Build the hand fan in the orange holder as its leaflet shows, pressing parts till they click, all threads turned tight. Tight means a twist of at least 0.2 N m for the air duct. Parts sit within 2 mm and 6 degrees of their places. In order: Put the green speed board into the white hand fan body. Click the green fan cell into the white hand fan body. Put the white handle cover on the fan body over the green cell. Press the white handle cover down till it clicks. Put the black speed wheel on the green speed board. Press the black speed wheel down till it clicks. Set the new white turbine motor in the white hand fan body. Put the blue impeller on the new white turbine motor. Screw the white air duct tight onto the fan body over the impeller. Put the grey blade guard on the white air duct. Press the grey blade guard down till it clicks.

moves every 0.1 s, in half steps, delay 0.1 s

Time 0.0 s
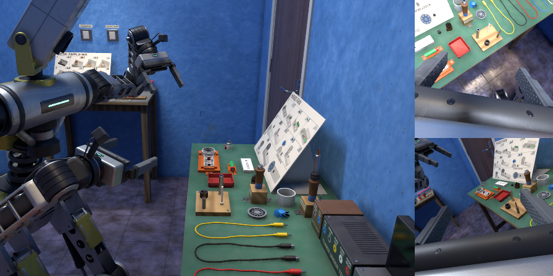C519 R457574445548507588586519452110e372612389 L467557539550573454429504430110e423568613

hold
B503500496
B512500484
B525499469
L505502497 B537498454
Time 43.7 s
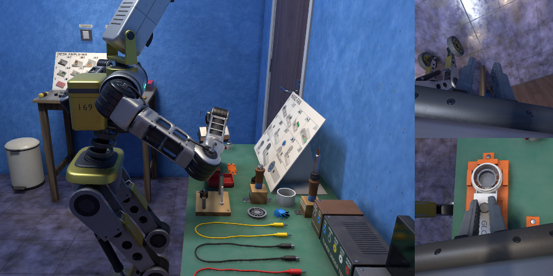C519 R503627580487581558597500523015e497596479 L378614677500600500558500581027e359588614

hold
R500504500500500500511
hold
hold
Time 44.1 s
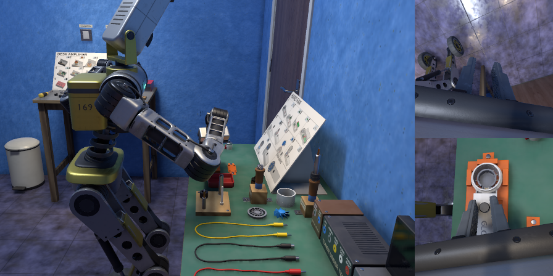C519 R503627580487580558597499523026e497596479 L377614677500600500558500581027e359588614

hold
R500496500
R498482501
R498470501
R500478500
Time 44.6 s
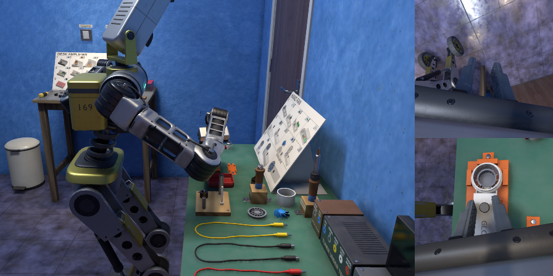C519 R503627580487580558597500523026e497596479 L378614677500600500558500581027e359588614

hold
R500500500
R501500502500500500474
hold
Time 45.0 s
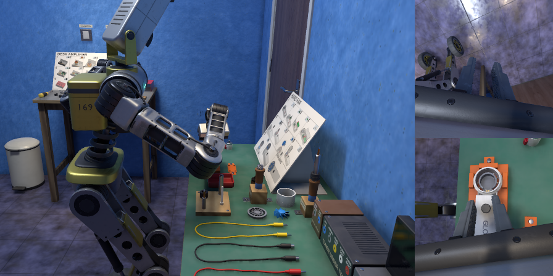C519 R503623581487580558597500523026e498595479 L378614677500600500558500581027e359588614

R500500500
hold
R500502500
R500508500
R500516500
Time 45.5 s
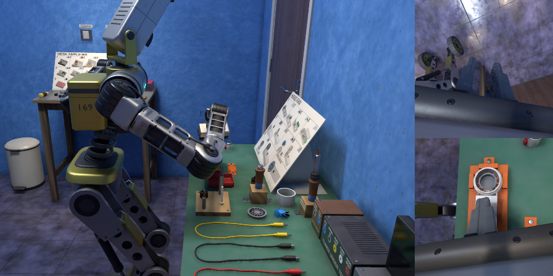C519 R503623581487580558597499523000e498595480 L378614677500600500558500581027e359588614

R501520497497500499500
R501522497
R501528497494500499500
R499534496493500500500
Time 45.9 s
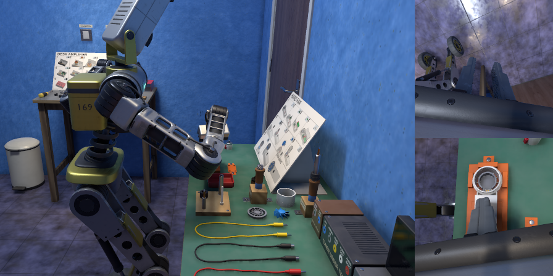C519 R503624581487580558597499523000e497595479 L377614677501600500558500581027e359588614

R499540496
R501546494491502501500
R501548494
hold
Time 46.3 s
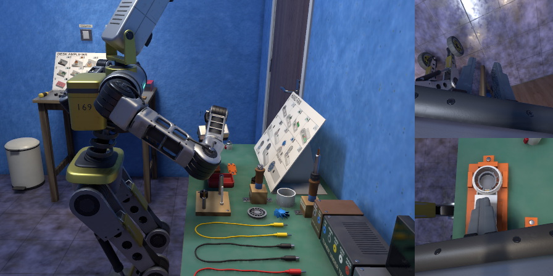C519 R503625581488580558597498523000e497595479 L377614677501600500558500581027e359588614

hold
R501536497492500503500
R501522497495500503500
R499506498497500502500
R502488503498502501500
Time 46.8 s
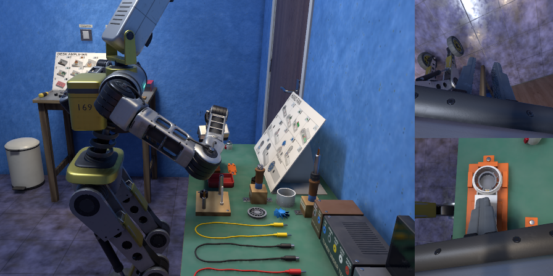C519 R503625581487580558597499523000e497595479 L377614677501600500558500581027e359588614

R512468521503510501500
R522454541509518499540
R531466554512526499540
R536482562514530500540
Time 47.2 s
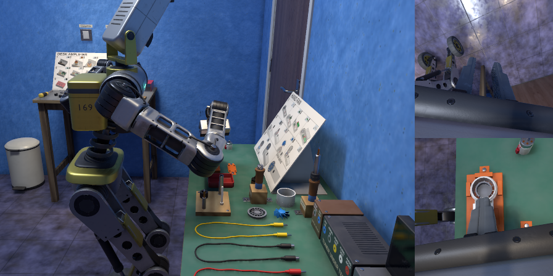C519 R505619585491579561599499516006e499594483 L378614677500600500558500581027e359588614

R540496564514530500519
R540504564513530498500
R539510566515530497500
R539514566515530497500
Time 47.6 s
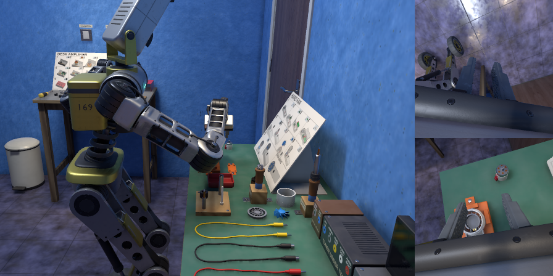C519 R514617599506572569600498493056e498596492 L378614677500600500558500581027e359588614

R539522563513530498500
R538528561513530498500
R530530549512526499500
R520526534509518499500
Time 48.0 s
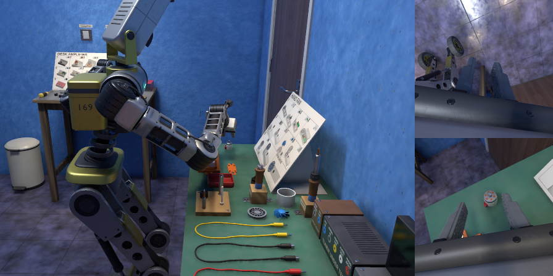C519 R523621613523565573596499471056e495600504 L378614677500600500558500581027e359588614

R511516517
R503506505502502499500
hold
hold
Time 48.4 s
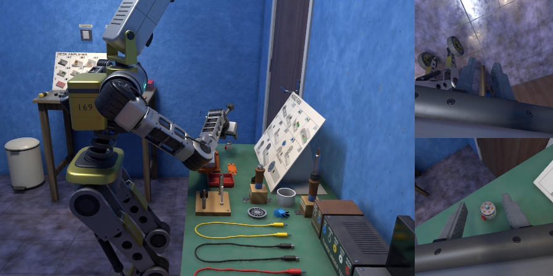C519 R525625618529562573593500463056e492602508 L378614677500600500558500581027e359588614

R503518505500502500486
R507534510
R507534510
R503522505
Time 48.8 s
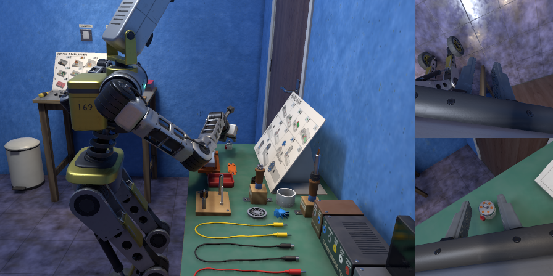C519 R526629619530561573593500462042e491603510 L378614677500600500558500581027e359588614

R501512502
R500506500500500500483
R500504500
hold
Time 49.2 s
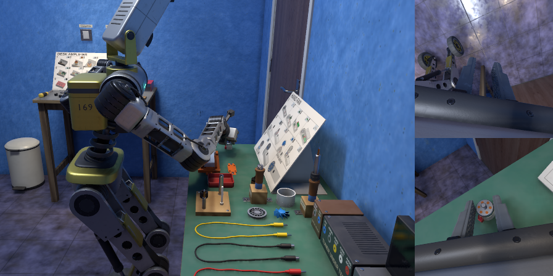C519 R527632620530561573593500462028e490604510 L378614677500600500558500581027e359588614

hold
R500494500500500500496
R498482497500498500500
R492468491500486500500
R482464483500474500500
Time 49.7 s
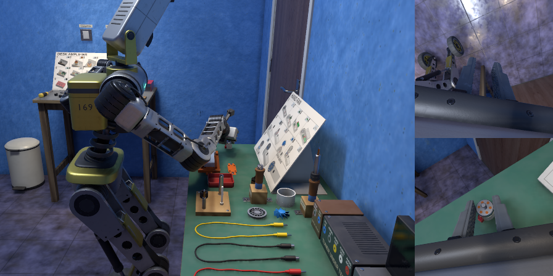C519 R526630620529561573593500463028e490603510 L378614677500600500558500581027e359588614

R476466478500468500500
R473472474500464500500
R473478474500462500500
R472482476501462502500
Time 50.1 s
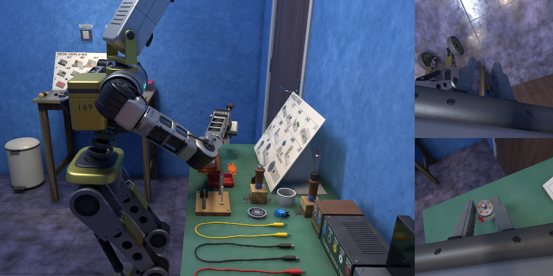C519 R522623615512561578599500485028e496599503 L378614677500600500558500581027e359588614

R472484476501462502500
R472486473500462500500
R474488472500462500500
R472490473500464500500
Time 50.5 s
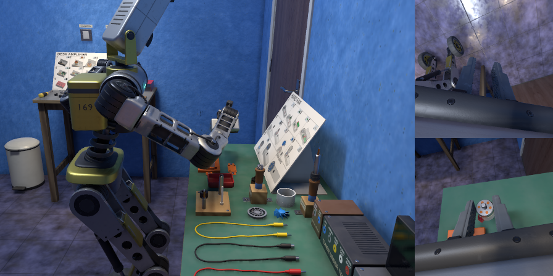C519 R515619609489561579599500513028e498595498 L378614677500600500558500581027e359588614

R472492473500464500500
R471496471500462500500
R473500470500462500500
R473502470500462500500
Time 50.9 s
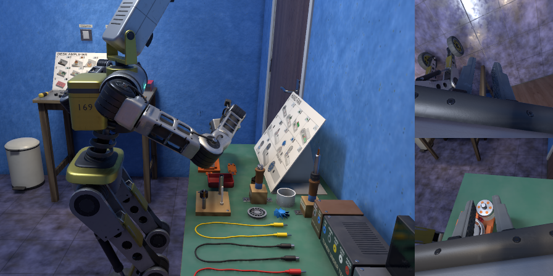C519 R509618603468561573591500540028e499594497 L378614677500600500558500581027e359588614

R473508470500462500500
R474514472500464500500
R480518477500472500500
R486518483500480500500
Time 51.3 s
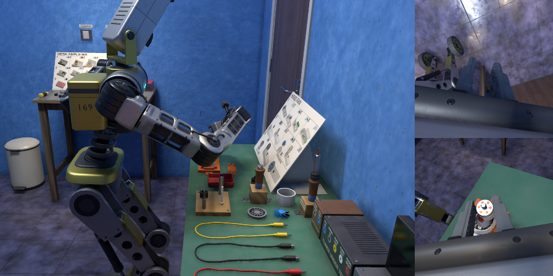C519 R503619596449561561577500564028e499594499 L378614677500600500558500581027e359588614

R493512490500490500500
R498504497500496500500
hold
hold
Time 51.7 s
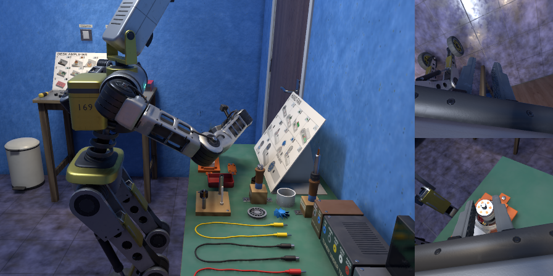C519 R502622594443561556570500572028e499594500 L378614677500600500558500581027e359588614

R501510502
R501520502
R500524500498500501500
R500522500
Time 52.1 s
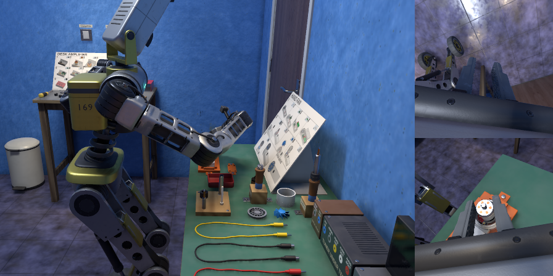C519 R502624594443561556570500572028e499595500 L378614677500600500558500581027e359588614

R500518500499500498500
R500514500
R500508500
hold
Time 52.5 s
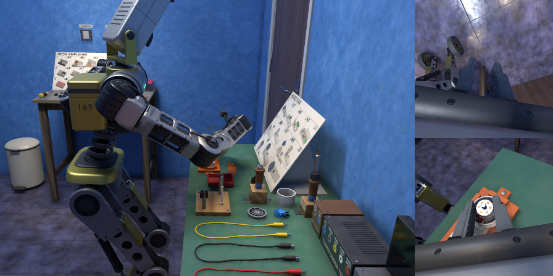C519 R502628594443561555570500572028e498596501 L378614677500600500558500581027e359588614

hold
R500504500500500500510
hold
hold
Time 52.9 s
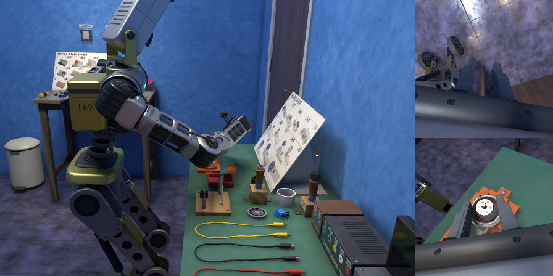C519 R502628594443561555570500572038e498596501 L377614677500600500558500581027e359588614

hold
R500486500
R500462500
R507442488500504500500
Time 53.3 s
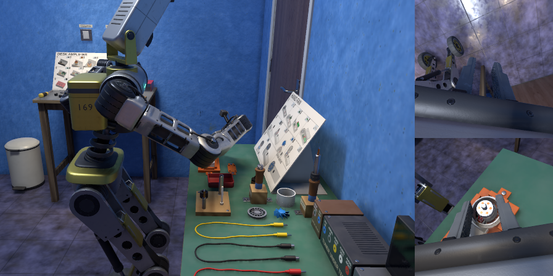C519 R502626594443561555570500572038e498596501 L378614677500600500558500581027e359588614

R515432468500512500500
R525430450500520500534
R531430439498524501500e506486429
R535430434498526501500
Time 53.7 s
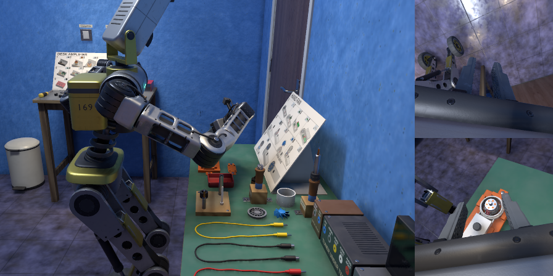C519 R506611586450562561577500564070e501591491 L378614677500600500558500581027e359588614

R536430431500526500500
R536434428500526500500
R537438425498528501500
R537442422498528501500
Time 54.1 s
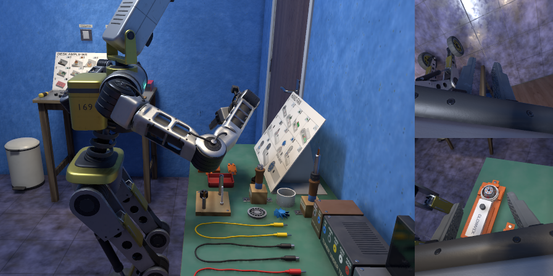C519 R513596570464562569589500546072e501587475 L378614677500600500558500581027e359588614

R541444420500530500500
R541450417500530500500
R542454415500530500500
R544460414498532501500
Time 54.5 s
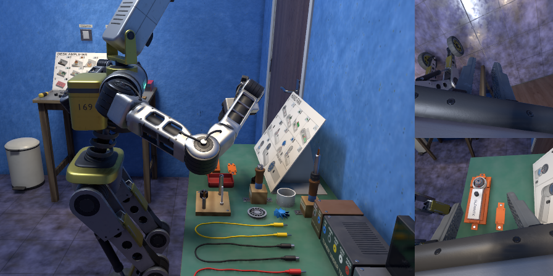C519 R522585552480562576597501525072e496581459 L378614677500600500558500581027e359588614

R546466410498534501500
R546476407499534498500
R545486405499534498500
R547496404498534501500
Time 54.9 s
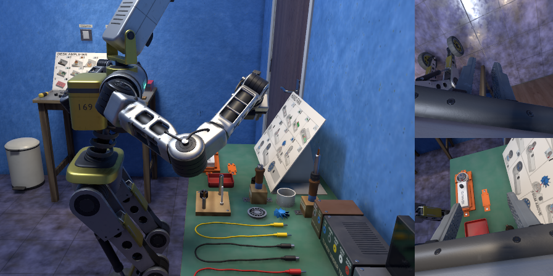C519 R532578532501563578600500499072e488576444 L378614677500600500558500581027e359588614

R547510404498534501500
R546526407498534501500
R546538410499532498500
R542552415499530498500
